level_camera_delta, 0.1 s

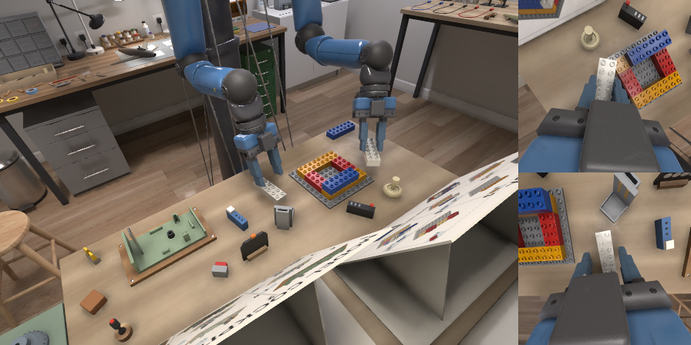R -14 469 523, 22 94 -26, -76 0 -64, 50. L 257 457 600, -6 86 -52, -99 0 11, 30. Base. Camera 530, -5 66 75, 100 8 0

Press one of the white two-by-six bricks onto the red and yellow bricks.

R500500500 L489500495500482500490
